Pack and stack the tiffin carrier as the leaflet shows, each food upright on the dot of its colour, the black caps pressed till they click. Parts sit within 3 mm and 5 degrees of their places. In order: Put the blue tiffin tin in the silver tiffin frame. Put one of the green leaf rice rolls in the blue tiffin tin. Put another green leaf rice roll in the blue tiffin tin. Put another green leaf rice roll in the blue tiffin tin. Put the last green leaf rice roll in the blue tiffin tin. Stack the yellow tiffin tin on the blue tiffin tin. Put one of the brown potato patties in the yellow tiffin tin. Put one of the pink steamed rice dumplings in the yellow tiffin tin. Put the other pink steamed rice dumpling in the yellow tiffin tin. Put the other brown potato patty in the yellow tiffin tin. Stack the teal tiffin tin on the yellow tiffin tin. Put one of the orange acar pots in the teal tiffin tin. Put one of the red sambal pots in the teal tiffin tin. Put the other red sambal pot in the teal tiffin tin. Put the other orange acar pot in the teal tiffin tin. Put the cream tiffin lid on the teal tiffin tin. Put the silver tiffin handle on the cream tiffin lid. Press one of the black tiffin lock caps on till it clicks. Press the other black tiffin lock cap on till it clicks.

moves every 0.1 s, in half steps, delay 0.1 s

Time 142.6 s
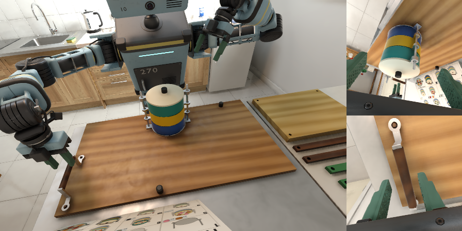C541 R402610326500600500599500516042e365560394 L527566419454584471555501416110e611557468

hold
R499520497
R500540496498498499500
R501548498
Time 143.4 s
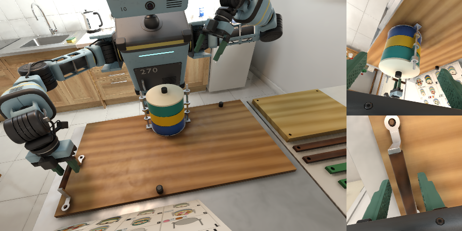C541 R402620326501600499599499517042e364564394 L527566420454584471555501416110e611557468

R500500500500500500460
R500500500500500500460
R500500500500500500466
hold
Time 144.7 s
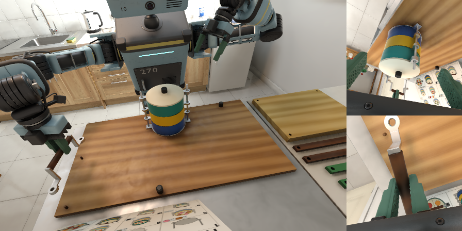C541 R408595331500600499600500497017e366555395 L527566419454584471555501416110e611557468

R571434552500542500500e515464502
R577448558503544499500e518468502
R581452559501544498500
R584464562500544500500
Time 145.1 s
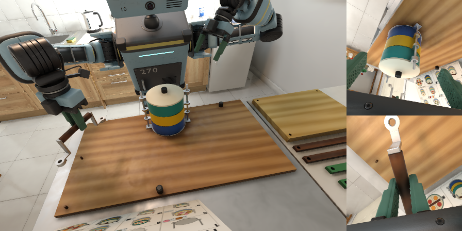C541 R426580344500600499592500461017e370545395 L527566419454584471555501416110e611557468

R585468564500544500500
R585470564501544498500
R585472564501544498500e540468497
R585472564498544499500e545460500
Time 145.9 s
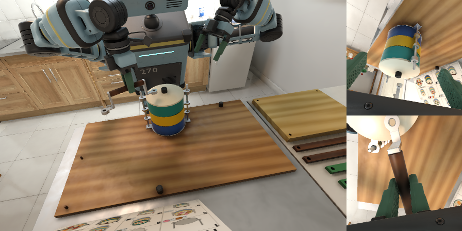C541 R463568373500600500549500413017e390530394 L527566419454584471555501416110e611557468

R587478565500544500500
R585484564500540500500
R578490559498534499500
R562506549499522497500
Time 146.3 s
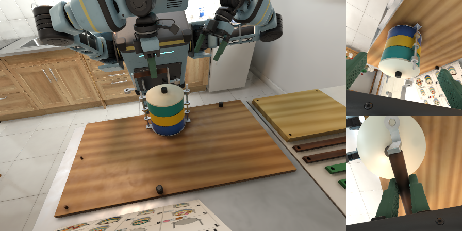C541 R481565386499600499522499402017e406523397 L527566420454584471555501416110e611557468

R541520533501510498500
R519518515
R505506503500502500500
hold
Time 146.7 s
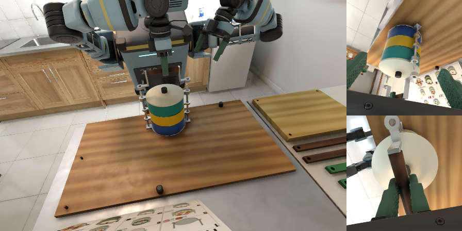C541 R486568391500600500517500401017e410523397 L527566419454584471555501416110e611557468

hold
R496504500
R494510498502498501500
R496514500e497502498
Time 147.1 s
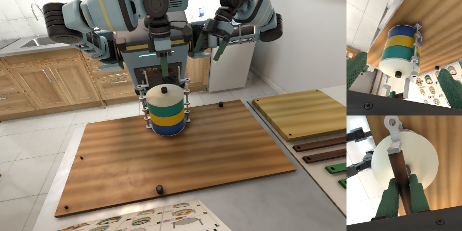C541 R486569391500600500517500401017e409523397 L527566420454584471555501416110e611557468

R498514499502500501500e498502499
R500514500e498504499
R500516500e498506496
hold
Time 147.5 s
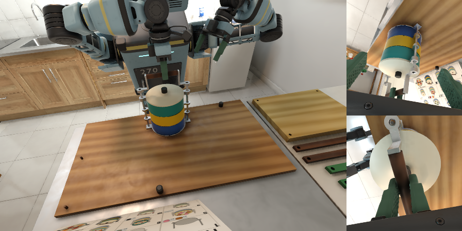C541 R486572391499600501517501401017e409524396 L527566420454584471555501416110e611557468

R500502500
hold
hold
R500512500
R500524500
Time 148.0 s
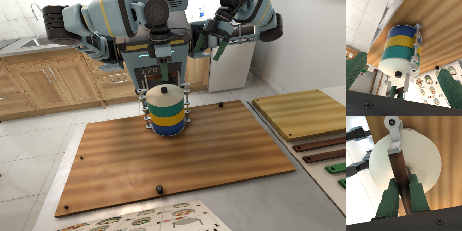C541 R486572391499600501517501401017e409524396 L527566420454584471555501416110e611557468

R500524500
R500518500500500500515
R500512500
hold
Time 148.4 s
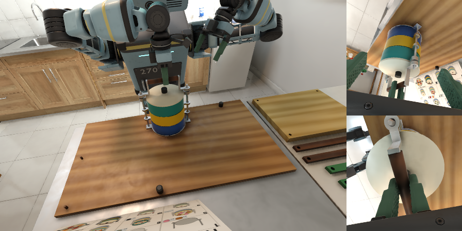C541 R486578391499600501517501401027e409526395 L527566419454584471555501416110e611557468

hold
hold
hold
R498470499
R499444494500498500500
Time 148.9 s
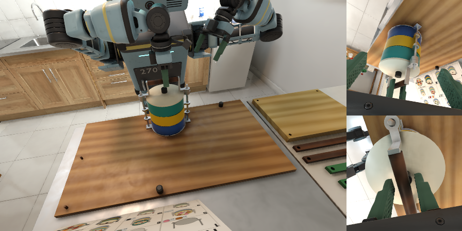C541 R486577391499600501517501401032e409526394 L527566420454584471555501416110e611557468

R497448475499492502500
R493470451500482504510
R489500424497468508500e519512493
R488526407495454511500
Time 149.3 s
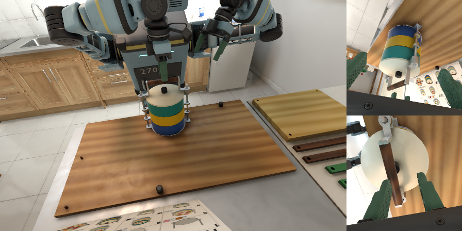C541 R484569381496600500530501405042e411525395 L527566420454584471555501416110e611557468

R487542402493446515500
R487550402491444514500
R488554403490444512500
R488558403488444511500
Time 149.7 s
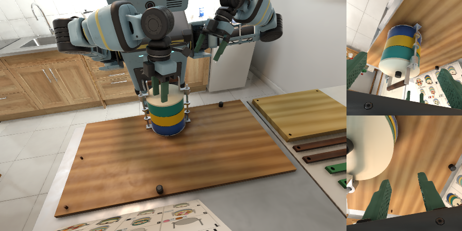C541 R482579359489599491566501425042e416534391 L527566420454584471555501416110e611557468

R490558404487444509500
R490558404487444509500
R492560405486444508500
R493562406484444506500
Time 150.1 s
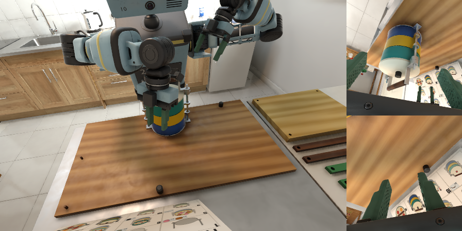C541 R480590341488597479588501453042e418541389 L527566420454584471555501416110e611557468

R494566409483444504500
R496568412485444502500
R496574420486444500500
R500578429486448500500
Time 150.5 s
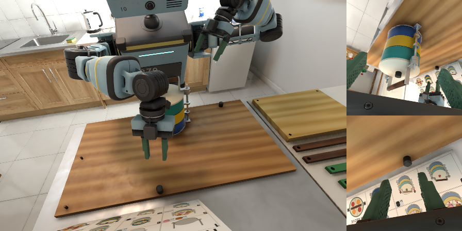C541 R479606320499594465600500498042e417554385 L527566420454584471555501416110e611557468

R501572451488464500500
R502560471492478497500
R501536487
hold
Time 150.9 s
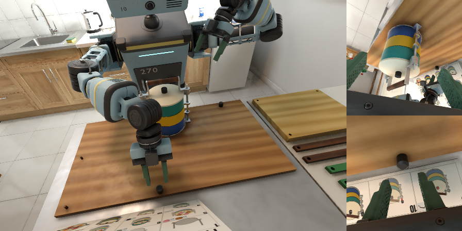C541 R479618312507592460599500517042e416561384 L527566419454584471555501416110e611557468

hold
hold
R503522499500498500500
R503544499
R503552499e507518500
